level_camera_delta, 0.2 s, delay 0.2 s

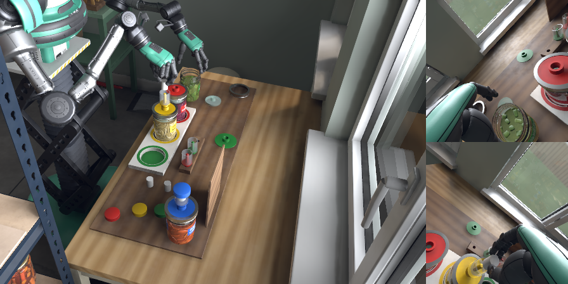R -113 704 1112, 5 100 -2, 97 -6 -25, 14, tips 15 32 124, 24 61 125, 7 62 125, -10 43 56, -22 41 51. L -34 799 1377, 0 100 0, -87 1 49, 96, tips 15 10 124, 24 -103 125, 6 -104 126, -10 -40 66, -22 -39 59. Base. Camera 963, 5 65 75, 100 -7 0

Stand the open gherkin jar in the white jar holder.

R499507502500500500486t501512496i499494498m500495498r500499500l500500500 L500499500500500500500t500500501i500500500m500500500r500500499l500500499 B500500500
